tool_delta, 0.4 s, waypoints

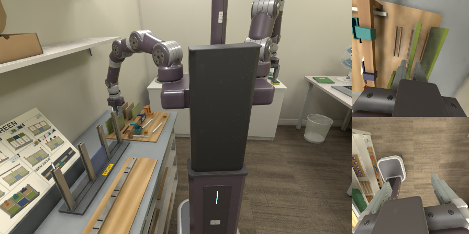R 501 350 1077, 0 100 0, 100 0 0, 94. L -415 565 1147, 1 100 -1, -98 1 19, 20. Base. Camera 683, -2 47 88, 100 5 0

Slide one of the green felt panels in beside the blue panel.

R500500500 L500500511500500500500 B500500500
